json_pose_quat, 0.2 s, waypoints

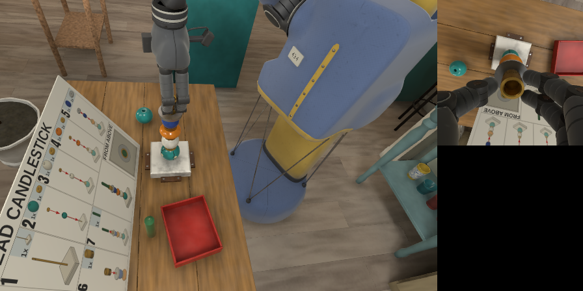R 665 10 261, 0 1 -100, 27 96 1, 32, tips 0 -28 177, 15 26 178, -15 27 178. Camera 862 399 663, -44 -44 -79, -82 54 16
{"arm": {"position": [0.665, 0.010, 0.261], "rotation": [0.001, 0.137, 0.991, 0.003], "gripper": 0.032, "thumb": [0.000, -0.028, 0.177], "index": [0.015, 0.026, 0.178], "middle": [-0.015, 0.027, 0.178]}}

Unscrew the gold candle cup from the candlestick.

{"arm": {"position": [0.664, 0.011, 0.261], "rotation": [-0.003, 0.352, 0.936, 0.001]}}
